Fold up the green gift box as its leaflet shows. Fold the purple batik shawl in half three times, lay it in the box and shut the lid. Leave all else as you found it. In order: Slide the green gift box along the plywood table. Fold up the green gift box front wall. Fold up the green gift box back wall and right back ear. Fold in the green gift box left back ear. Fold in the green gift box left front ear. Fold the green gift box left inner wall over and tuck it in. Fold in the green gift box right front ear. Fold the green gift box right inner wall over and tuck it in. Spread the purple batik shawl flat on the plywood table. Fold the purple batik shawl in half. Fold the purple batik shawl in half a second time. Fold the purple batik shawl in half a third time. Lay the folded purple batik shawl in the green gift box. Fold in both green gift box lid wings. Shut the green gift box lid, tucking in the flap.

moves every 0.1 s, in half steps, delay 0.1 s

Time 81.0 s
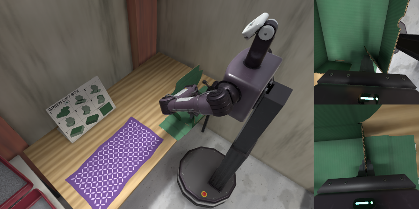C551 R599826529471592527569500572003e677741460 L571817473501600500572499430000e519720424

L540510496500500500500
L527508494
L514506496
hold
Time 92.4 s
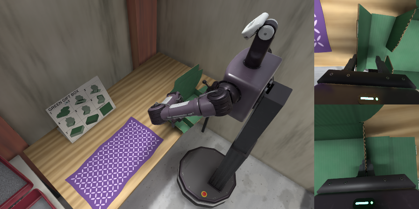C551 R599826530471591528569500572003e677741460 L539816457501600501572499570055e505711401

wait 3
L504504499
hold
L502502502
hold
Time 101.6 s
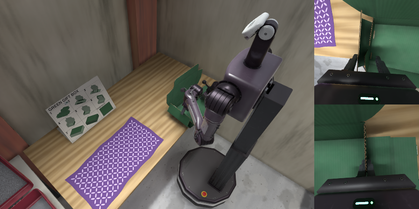C551 R598826529471591528569500572004e677741460 L554798471475597495569521569055e568751393

L494490497531504494500
L494490497531504492500
L489488495531502492500
L487488492529500492500
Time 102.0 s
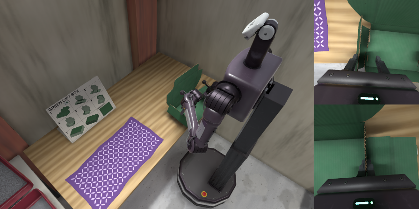C551 R598826529471591528569500572004e677741460 L553795470480596519571501570055e557749379

L484488488529498490500
L482488484531498488500
L477490483530498486500e408406430
L475492481528498484500e444414431
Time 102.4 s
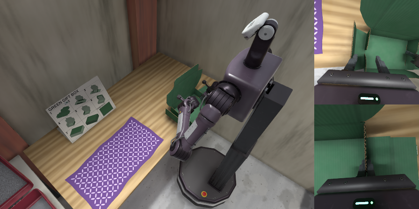C551 R598826529471591528569500572004e677741460 L549792467487590541570480569055e532735365

L473498482526500480500e471428435
L473504482523502479500e482436446
L473508482519504475500
L473510482514506472500
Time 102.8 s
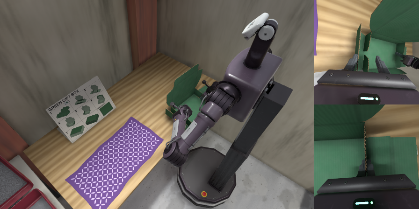C551 R598826529471591528569500572004e677741460 L543792462502581558564454562055e523715349

L475514481510508470500
L477516481510508468500
L479520483510510470500
L480524485510512472500
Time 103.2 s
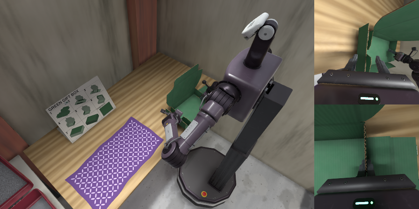C551 R598826529471591528569500572004e677741460 L538795457524573564555436553055e521709346

L480528489508512473500
L483530490508512473500
L489528491507512477500
L493522495504510483500
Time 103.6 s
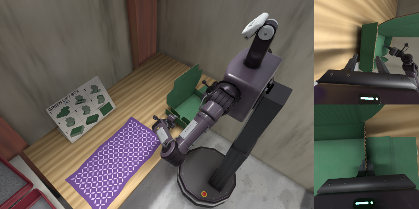C551 R598826529471591528569500572004e677741460 L533801454544562565545422544055e520713350

hold
L500504502
hold
hold
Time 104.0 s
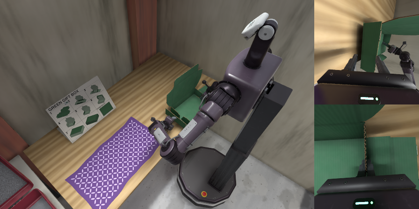C551 R598826529471591528569500572004e677741460 L533802454547560564543421542055e520714352

hold
hold
L501502504
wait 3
L503508504503504494500
L507514505506508487500
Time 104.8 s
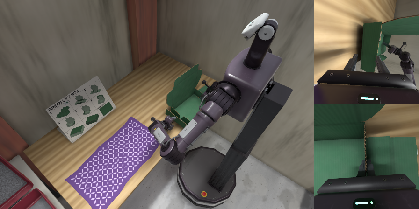C551 R598826529471591528569500572004e677741460 L533802454549559564542419541055e520715353

L511518509508510483500
L512522511509512481500
L512524512509510481500
L514524514510508483500
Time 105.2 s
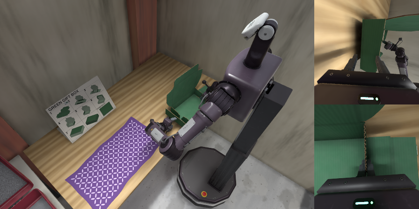C551 R598826529471591528569500572004e677741460 L535806455560548564535412533055e519720359

L516526514508506487500
L514526514507502491500
L512524516505500493500
L514524516505500495500
